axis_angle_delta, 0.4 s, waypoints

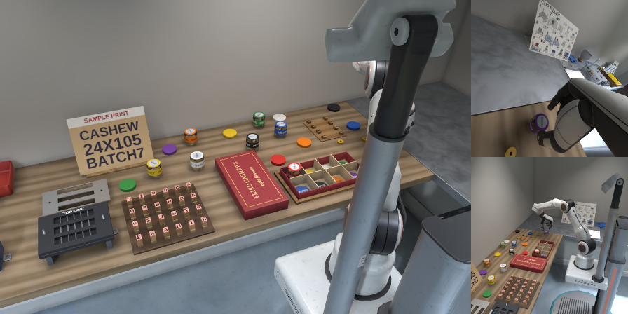R 517 -448 91, 0 0 -100, -70 -71 0, 36, tips 21 27 176, 22 107 178, 9 62 105, -14 57 94, -30 55 84. Camera -435 537 914, 74 -29 -61, -35 -93 1

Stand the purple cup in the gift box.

position: 0.0 0.0 -3.1; rotation: -0.42 0.49 -0.76 0.5; gripper: 3.8; thumb: 0.0 -0.1 0.0; index: 0.0 0.1 0.0; middle: 0.0 0.0 0.0; ring: 0.0 0.0 0.0; little: 0.0 0.0 0.0
